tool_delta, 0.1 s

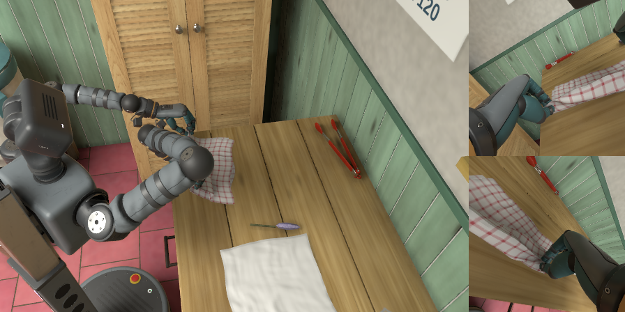R -114 975 752, 10 97 -21, 99 -9 6, 0, tips 14 32 125, 18 48 125, 5 47 126, -12 47 122, -28 49 110. L -149 975 969, 51 85 -12, -85 49 -18, 0, tips 16 -34 124, 18 -48 125, 5 -47 125, -13 -47 122, -28 -49 109. Camera 1879, 0 75 66, 100 0 0

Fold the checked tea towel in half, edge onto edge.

R501483512505500502499t503524492i502488495m500493496l500500500 L497522504497501501500t501480493i501512495m500504497r500500500l500500500
